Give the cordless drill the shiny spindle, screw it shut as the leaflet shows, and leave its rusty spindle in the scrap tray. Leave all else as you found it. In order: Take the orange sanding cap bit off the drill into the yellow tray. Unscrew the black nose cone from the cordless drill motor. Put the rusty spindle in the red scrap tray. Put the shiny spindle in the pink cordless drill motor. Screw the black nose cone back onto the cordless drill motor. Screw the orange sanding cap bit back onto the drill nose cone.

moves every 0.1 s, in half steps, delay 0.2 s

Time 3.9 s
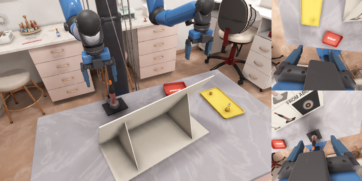C538 R461603395500600500403500474094e428570464 L568612450500600500403500474094e526579513

hold
R506504499492496497500 L493498495490500497500
R517508496479488493460 L482496485477502492460
R529514494468472487460 L462496472467504491460
R539522494458454482460 L443494461459506490460
R545526495459438478500 L426494454459510492460
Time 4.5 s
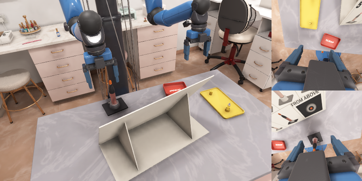C538 R463605394504599490405501468094e428571467 L566612448503599488403500475084e524580517

R547528497469428479500 L411494448465512493473
R540526500480428483466 L401494445472512496500
R532522503488432486500 L400494442478512497500
R522516501493448491500 L399492446488514498500
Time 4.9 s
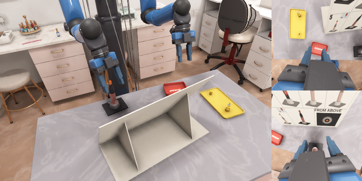C538 R473611394528592473431500428058e423577478 L548610437507592461402500482035e515582528

R516512502499468496500 L400488450498516502500
R508508503500484498500 L409484458506516503500
L418484465512516502500
R500500502 L431486473512514500500
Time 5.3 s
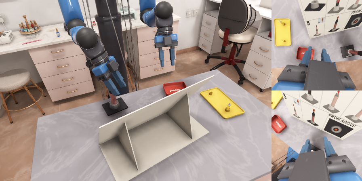C538 R478614394541589481459500409046e421577477 L527608426504589455400500492035e514582529

L444490479512512500500
L460494484510508501500
L474496488506504501500
R502500500 L487498494
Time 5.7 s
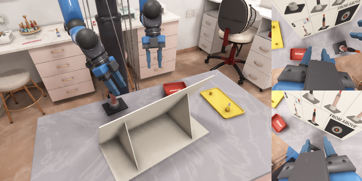C538 R477614394542589482460500408046e421577477 L514606421500593462400501501035e513581518

hold
hold
hold
hold
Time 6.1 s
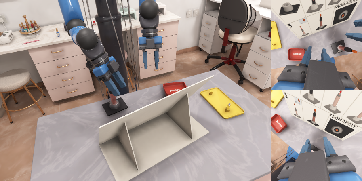C538 R478614394542589482460500408046e421577477 L510606420500594465400501503035e512580515

B499501495
B498503483
B496505468
B494507454
B493509442
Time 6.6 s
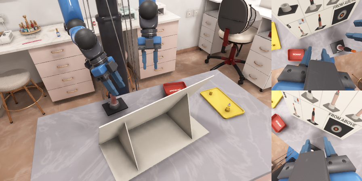C538 R475614394541589481458500409046e420577478 L508606419499594465400500505035e512580514

B492511434
B491512431
B491511432
B493510438
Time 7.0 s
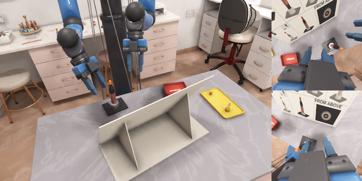C538 R453614397538589474443500418046e414577488 L490606416493594466402501522035e510580508

B494509447
B495507459
B497504474
L500500500
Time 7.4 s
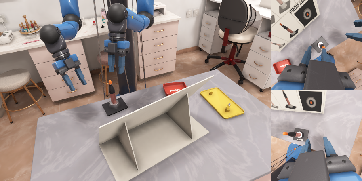C538 R431614404532589468429500430046e409577502 L470606416487594467408501540035e507580503

hold
hold
hold
hold
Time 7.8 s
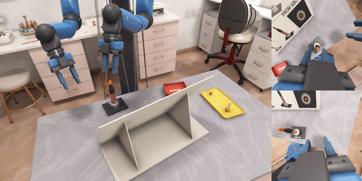C538 R425614406531589466426500433046e408577505 L466606416485594468410501544035e506580502

L500500502
R505502505498494500500 L494504501504502499500
R511506508496488497500 L488508502507502497500
R511508508496486497500 L486508502507502497500
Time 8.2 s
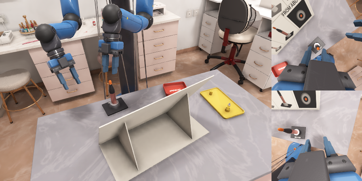C538 R425614406531589466426500433046e408577505 L465606416485594468410500544035e506580502

R507506507498490498500 L490506502506502499500
R505502505500494498500 L494502501
hold
hold
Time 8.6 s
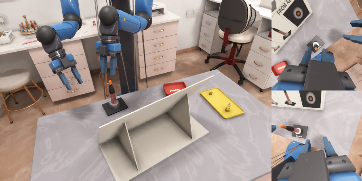C538 R427616408535588467432500427046e408577506 L463607416486595473411500545035e505580499

R500498500
L500500500
hold
hold
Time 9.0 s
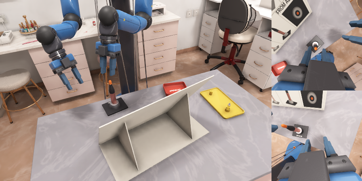C538 R428616408535588468432500426046e408577506 L463608416486595473411500545035e505580499

hold
L500512500
L502524500500500498500
L502532500
L502536502
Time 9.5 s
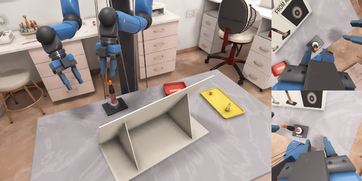C538 R428616408535588468432500426046e408577506 L463610416486595473411500545035e505580499

L500536502
L500530500
L500522500
L502516500
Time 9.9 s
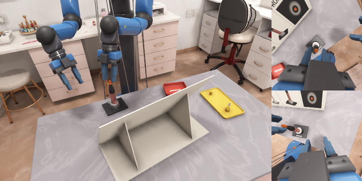C538 R428616408535588468432500426046e408577506 L463617416487596474411500545035e506580501

L500508500
hold
hold
L500500502500500500464
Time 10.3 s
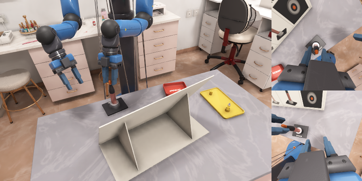C538 R428616408535588468432500426046e408577506 L463620416487596474411500545035e506580502

hold
hold
hold
hold
hold
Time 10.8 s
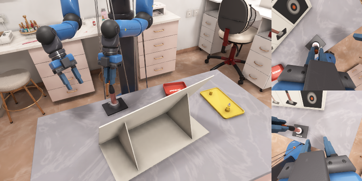C538 R428616408535588468432500426046e408577506 L463620417487596473411500545012e506580502

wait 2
L500492500
L500486500
L500476500
L500470500
L500470500
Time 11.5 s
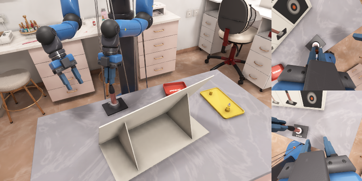C538 R428616408535588468432500426046e408577506 L463620417487596474411500545011e506580502

L500478500
hold
L500498500
hold
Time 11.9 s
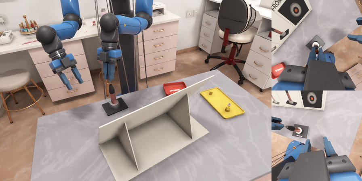C538 R428616408535588468432500426046e408577506 L463614416487595473411500545011e505580501

hold
hold
hold
R506498501502518502500 L516496502498494502500
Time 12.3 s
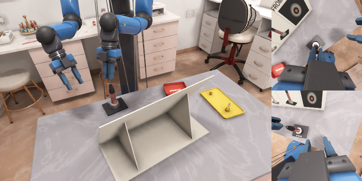C538 R428616408535588468432500426046e408577506 L463614416487596474411500545011e505580500

R510498500507540507500 L534494503498488502500
R510502501513566510500 L560500505498482502500
R508502503517588509500 L584510509498476500500
R511502506519598507500 L604516510498470500500
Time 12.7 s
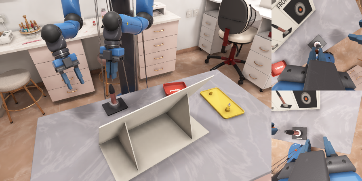C538 R429616408529589465422500437046e409577507 L466613417487595472409500541011e507580502

R517502507520602503500 L616520511498468500500
R525502510518604499500 L620524512498470500500
R534502513517604494500 L618526512496472499500
R544502515515604492500 L618526512498472500500
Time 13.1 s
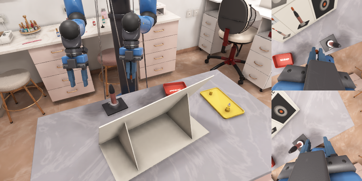C538 R431616409499595469400500503046e415576504 L488616419493595469402500522011e513582511

R550500516514602490500 L619524514498470500500
R554500516510602487500 L621524514498470498500
R558502517506604487500 L620524512500470498500
R558502515504604486500 L620524512500470498500
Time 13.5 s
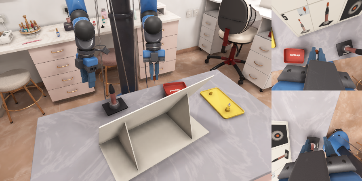C538 R442617412486598489438500579046e423571494 L517622422500594466400499497011e515582520

R557502513502604486500 L622522512500470498500
R553504512500604486500 L621520514502470498500
R549506509498602488500 L620518512502468500500
R541508508495592491500 L620518512502468500500
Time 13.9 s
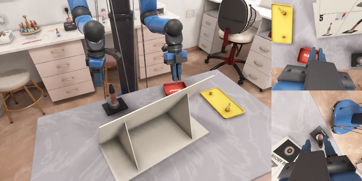C538 R454617415492600500513501599046e428566489 L543628425507594467403499475011e514582520

R530508504495576493500 L617518514504468501500
R518508503497552493500 L607516512504468501500
R510508501499528496500 L596516508502470500500
R504506503498512500500 L578516506502476498500
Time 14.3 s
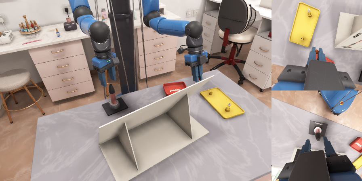C538 R462619417498600501565501576046e430566489 L566631427513595471411498455011e518582513

R502502502 L558514505502480500500
R500500500500500500500 L538512504502486500500
L520512503502490500500
L508508501
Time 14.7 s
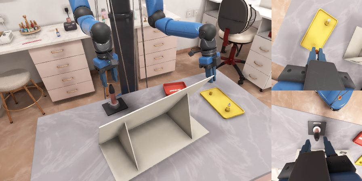C538 R463620417500600500575501566046e430566490 L585635429517595476422499438011e524581506

hold
hold
L500498500
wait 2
R500512502 L500508500
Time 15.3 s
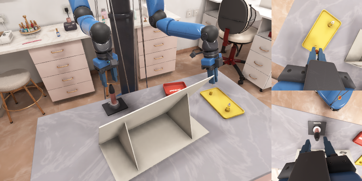C538 R463620417500600500575500566046e430566489 L586637429518596477424499435011e526581505

R500524502 L502518498
R500532500 L502522498
R502536500 L500522498
R502534500 L500518498
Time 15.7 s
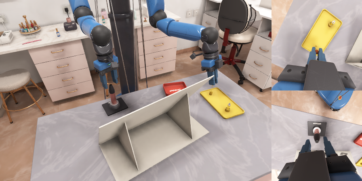C538 R463624417500600500575500566046e430566490 L587639429518596477424499436011e526580505

R500530500 L500512500
R500522500
R500516500500500500460
R500508500500500500460
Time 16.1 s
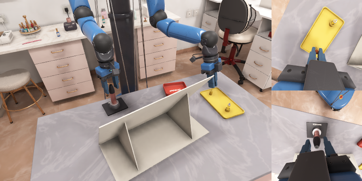C538 R463631417500600500575500566046e430566489 L587643428518596477424499436011e526580504

R500502502500500500460
R500500500500500500460 L500500500
R500500500500500500471
hold
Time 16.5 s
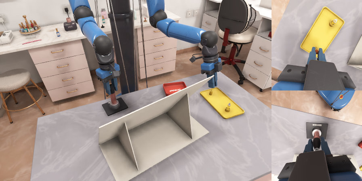C538 R463633417500600500575500566029e430566489 L587643428518596477424499436011e526580504

R500500500500492500500
R500500500500452500500
R500500500500408500500
R500500500500388500500
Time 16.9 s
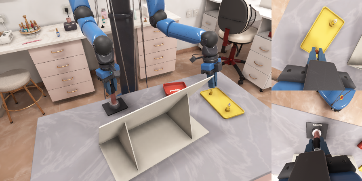C538 R463633417500600500573500568025e430566489 L587643428518596477424499436011e526580504

R500500500500384500500
R500500500500384500500
R500500500500384500500
R500500500500384500500
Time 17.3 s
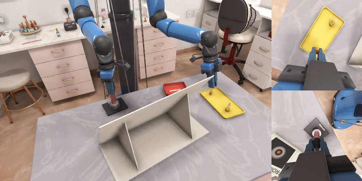C538 R463633417500600500505500600025e430566489 L587643428518596477424499436011e526580504

R500500500500384500500
R500500500500384500500
R500500500500384500500
R500500500500384500500
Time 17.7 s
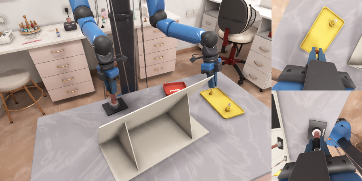C538 R463633417500600500419500559025e430566489 L587643428518596477424499436011e526580504

R500500500500384500500
R500500500500386500500
R500500500500384500500
R500500500500384500500
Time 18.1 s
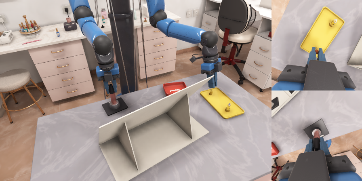C538 R463633417500600500403500476025e430566489 L587643428518596477424499436011e526580504

R500500500500384500500
R500500500500384500500
R500500500500384500500
R500500500500384500500
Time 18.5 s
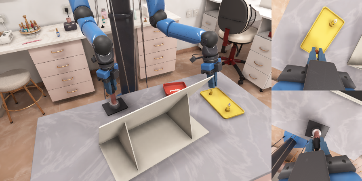C538 R463633417500600500447500415025e430566489 L587643428518596477424499436011e526580504

R500500500500384500500
R500500500500384500500
R500500500498384500500
R500500500498384500500
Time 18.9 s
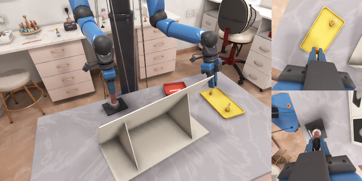C538 R463633417500600500541500409025e430566489 L587643428518596477424499436011e526580504

R500500500500386500500
R500500500500386500500
R500500500500392500500
R500500500500432500500
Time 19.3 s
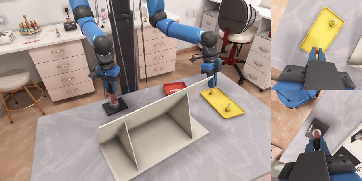C538 R463633417500600500596500473025e430566489 L587643428518596477424499436011e526580504

hold
R500500500500496500500
hold
hold
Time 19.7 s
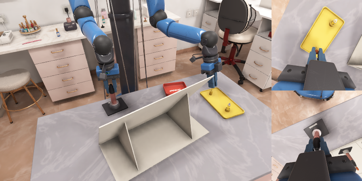C538 R463632417500600500599500514025e430566489 L587643428518596477424499436011e526580504

R500500500500500500515
R500500500500500500509
hold
hold
hold
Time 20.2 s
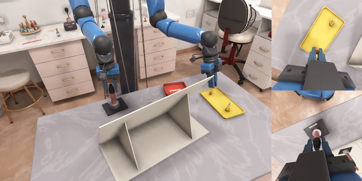C538 R463633417500600500599500514039e430566489 L587643428518596477424499436011e526580504

hold
R500498502498508500500
R500498500498550500500 L500506500
R500500500500592500500 L500510500
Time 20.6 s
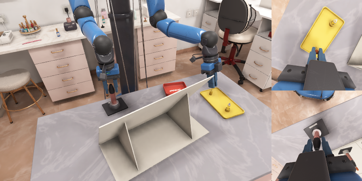C538 R463633417500600500599500514034e430566489 L587643428518596477424499436011e526580504

R500500500500612500500 L500512500
R500500502500616500500 L500510500
R500500502500616500500
R500500500500616500500
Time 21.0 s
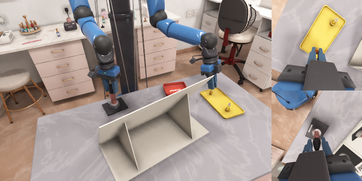C538 R463632417500600500585500448034e430566489 L587645428518596477424499435011e526580504

R500500500500616498500 L500500500
R500498500500616498500
R498500500500616500500
R500500500500616500500
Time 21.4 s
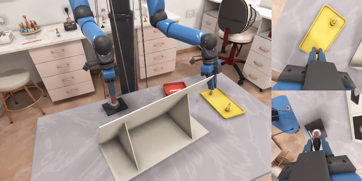C538 R464633417500600500514500401034e430566489 L587646428518596477424499436011e526580504

R500500502500616500500
R500498502500614500500
R500498500500616500500
R500500500500616500500
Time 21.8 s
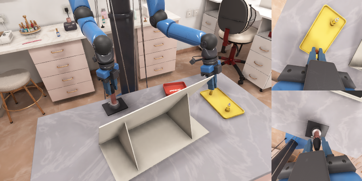C538 R463633417500600500433500426034e430566489 L587646428518596477424499435011e526580504

R500500500500616498500
R500500500500616498500
R500500500500616500500
R500498500500616500500
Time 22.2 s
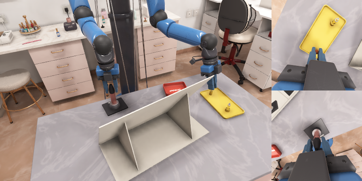C538 R463632417500600500400500504034e430566489 L587646428518596477424499435011e526580504

R500498500500614500500
R500500502500614500500
R500500502500616500500
R500500500500608500466
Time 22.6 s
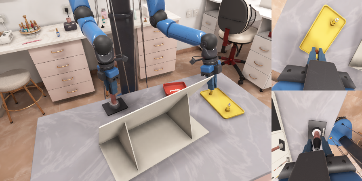C538 R463632417500600500439500579034e430566489 L587646428518596477424499435011e526580504

R500500500500568500500
hold
hold
hold
